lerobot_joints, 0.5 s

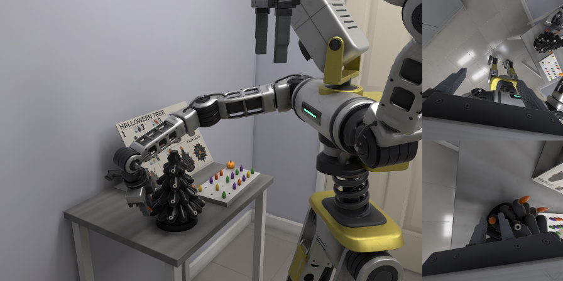R joints 80 13 -104 48 -97 93 -129, 531 -195 78, -19 -35 -92, -19 -91 38, 26. L joints -8 146 56 89 -28 113 -133, 280 195 591, 0 0 -100, 0 -100 0, 110. Torso joints 464. Base. Camera 480 864 669, -13 -93 -34, -99 14 0
{"right_j1.pos": 79.7, "right_j2.pos": 12.7, "right_j3.pos": -103.7, "right_j4.pos": 48.5, "right_j5.pos": -96.5, "right_j6.pos": 92.8, "right_j7.pos": -129.3, "right_grip.pos": 24, "left_j1.pos": -8.3, "left_j2.pos": 145.7, "left_j3.pos": 55.7, "left_j4.pos": 88.7, "left_j5.pos": -28.1, "left_j6.pos": 113.4, "left_j7.pos": -133.1, "left_grip.pos": 100, "t1.pos": 463.9, "forward.pos": 0.0, "left.pos": 0.0, "turn_left.pos": 0.0}

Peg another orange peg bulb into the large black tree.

{"right_j1.pos": 82.0, "right_j2.pos": 9.0, "right_j3.pos": -102.8, "right_j4.pos": 41.8, "right_j5.pos": -95.6, "right_j6.pos": 95.5, "right_j7.pos": -133.1, "right_grip.pos": 24, "left_j1.pos": -8.3, "left_j2.pos": 145.8, "left_j3.pos": 55.7, "left_j4.pos": 88.7, "left_j5.pos": -28.1, "left_j6.pos": 113.4, "left_j7.pos": -133.1, "left_grip.pos": 100, "t1.pos": 463.9, "forward.pos": 0.0, "left.pos": 0.0, "turn_left.pos": 0.0}
